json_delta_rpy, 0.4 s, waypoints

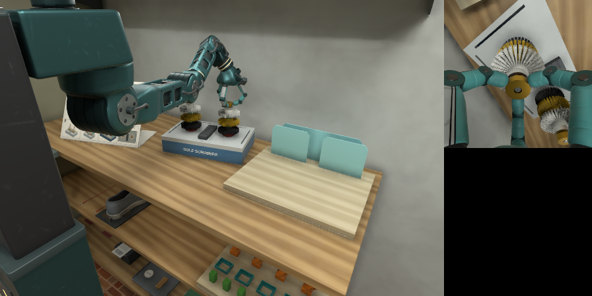R 692 107 1008, 0 0 -100, -65 76 0, 31, tips 0 -24 135, 20 12 136, -22 13 136. Base. Camera -215 -488 1366, 73 51 -45, 57 -82 0

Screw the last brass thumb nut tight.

{"arm": {"position": {"x": -0.3, "y": -0.2, "z": -0.5}, "rotation": {"roll": 0.2, "pitch": 0.4, "yaw": 36.8}, "grip": 0.23, "thumb": {"thumb_x": 0.0, "thumb_y": -0.9, "thumb_z": -0.5}, "index": {"index_x": 1.3, "index_y": 0.7, "index_z": 0.1}, "middle": {"middle_x": -1.3, "middle_y": 0.7, "middle_z": 0.1}}, "base": {"forward": 0.2, "left": 0.0, "turn_left": 0.0}}
